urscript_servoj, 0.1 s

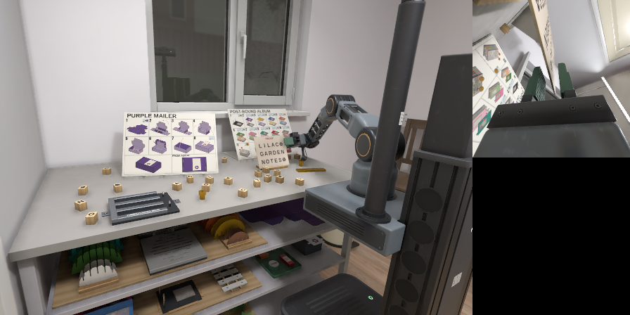R joints 23 63 70 74 106 69, 583 -32 859, 1 100 0, -91 0 42, 26. Torso joints 388. Base. Camera -448 830 1119, 84 -47 -26, -48 -88 3
servoj([0.3993, 1.1042, 1.2172, 1.2981, 1.8565, 1.2101])
rq_move(185)
set_torso([0.388])
set_base([0.000, 0.000, 0.0000])

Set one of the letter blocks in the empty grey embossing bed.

servoj([0.4202, 1.1145, 1.1904, 1.2819, 1.8691, 1.2183])
set_base([0.000, 0.000, -0.0004])
